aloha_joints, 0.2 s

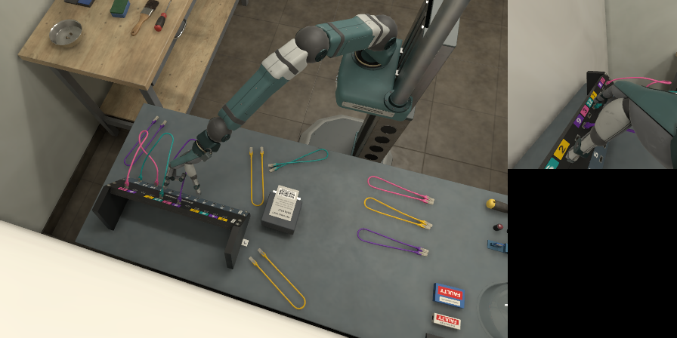R joints -52 57 62 5 65, 541 672 1036, -11 74 -66, 99 9 -6, 71, tips 15 -12 123, 15 104 124, 6 44 74. Torso joints 674. Base. Camera 155 935 2090, 16 -35 -93, -95 -30 -5
[-0.905, 0.999, 1.079, 0.095, 1.137, 0.74, 0.015, -0.012, 0.123, 0.015, 0.104, 0.124, 0.006, 0.044, 0.074, 0.674, 0.000, 0.000, 0.000]

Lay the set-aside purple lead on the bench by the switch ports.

[-0.899, 0.956, 1.113, 0.104, 1.133, 0.65, 0.015, -0.001, 0.125, 0.015, 0.097, 0.125, 0.006, 0.044, 0.074, 0.674, 0.000, 0.000, 0.000]
